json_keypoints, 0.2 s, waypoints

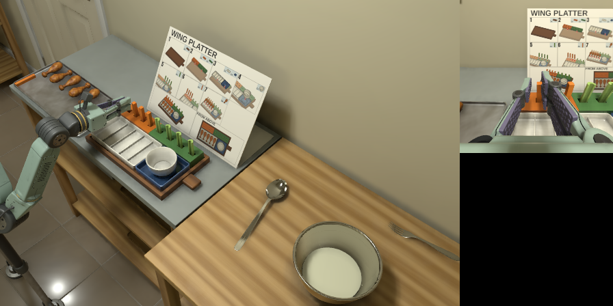R 598 -288 122, 98 0 -19, 0 -100 0, 18. Base. Camera 28 -1244 1035, 51 45 -74, 66 -75 0
{"arm": {"points": [480.5, -288.6, 144.5, 598.4, -269.5, 122.3, 598.4, -307.4, 122.2]}, "base": [0.0, 0.0, 0.000]}

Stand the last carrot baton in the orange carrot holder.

{"arm": {"points": [492.5, -253.8, 163.2, 603.3, -231.6, 118.8, 604.2, -268.6, 118.0]}, "base": [0.0, -0.1, 0.000]}
